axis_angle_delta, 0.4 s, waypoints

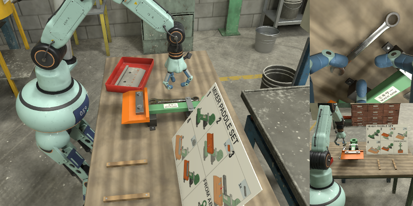R 499 104 91, 0 1 -100, 49 -87 0, 46, tips 0 -31 132, 27 16 132, -26 16 132. Base. Camera 683 -880 783, -22 75 -62, 97 24 -4

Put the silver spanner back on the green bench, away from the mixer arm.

position: -0.7 -0.9 -2.8; rotation: 0.01 0.00 -1.00 13.4; thumb: 0.0 0.0 0.0; index: 0.1 0.0 0.0; middle: 0.0 0.0 0.0
